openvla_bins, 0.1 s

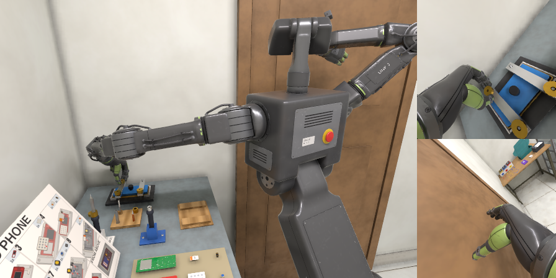R 516 -376 1064, 10 -18 98, 98 21 -6, 96, tips 15 -12 123, 21 106 124, 4 106 125, -13 107 122, -28 104 102. L -393 186 1111, 1 95 32, -20 31 -93, 20, tips 16 -30 124, 24 -64 125, 6 -65 125, -10 -43 56, -22 -42 51. Base. Camera 578, -2 -95 -32

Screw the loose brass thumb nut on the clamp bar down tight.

127 128 128 128 128 128 255 128 128 128 128 128 128 128 128 128 128 128 128 128 128 128 128 128 128 127 103 120 68 128 130 128 128 126 128 128 126 128 128 128 128 128 128 128 128 128 128
